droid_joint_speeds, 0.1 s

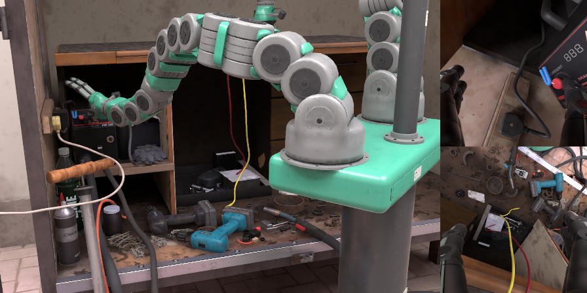R joints 10 6 3 22 -5 25 -96, 537 -329 1027, 0 0 -100, 9 100 0, 126, tips 0 -75 146, 12 74 147, -12 74 147. L joints 17 26 -21 15 30 -18 8, 1008 111 870, 100 -1 5, 5 -34 -94, 126, tips 0 76 145, 12 -74 147, -12 -74 147. Camera -379 1138 1164, 58 -77 -27, -80 -60 -2

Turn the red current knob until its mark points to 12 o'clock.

[0.00, 0.00, 0.00, 0.00, 0.00, 0.00, 0.00, 0.00, 0.000, 0.000, 0.000, 0.000, 0.000, 0.000, 0.000, 0.000, 0.000, 0.02, 0.01, 0.00, 0.00, -0.03, 0.00, 0.01, 0.00, 0.000, 0.000, 0.000, 0.000, 0.000, 0.000, 0.000, 0.000, 0.000]
